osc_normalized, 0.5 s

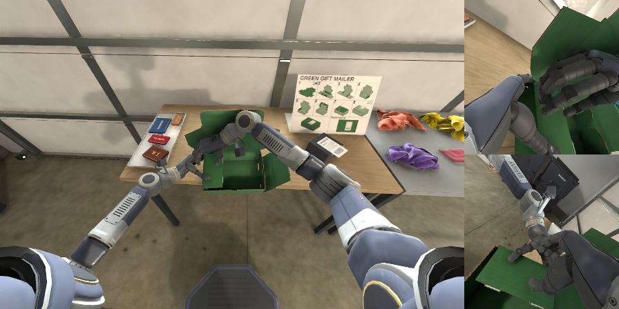R 508 96 899, -1 18 -98, -3 98 18, 53, tips 15 13 124, 21 82 125, 4 82 125, -12 82 122, -28 81 110. L 529 94 857, 4 -97 -25, -100 -5 1, 96, tips 15 25 116, 21 -119 116, 4 -119 118, -12 -120 114, -28 -115 94. Base. Head 0 49. Camera 111 1 1401, 66 0 -75, 0 -100 0

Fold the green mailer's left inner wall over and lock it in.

[0.006, 0.043, -0.285, -0.072, 0.004, 0.000, 0.11, 0.005, 0.085, -0.006, 0.002, -0.057, -0.003, 0.002, -0.029, 0.001, 0.000, -0.017, 0.000, 0.001, -0.013, -0.002, 0.000, 0.000, 0.000, 0.000, 0.000, 0.000, -1.00, -0.003, 0.007, -0.001, 0.000, 0.000, 0.000, 0.000, 0.000, 0.000, 0.000, 0.000, 0.000, 0.000, 0.000, 0.000, 0.000, 0.000, 0.000, 0.000, 0.000]
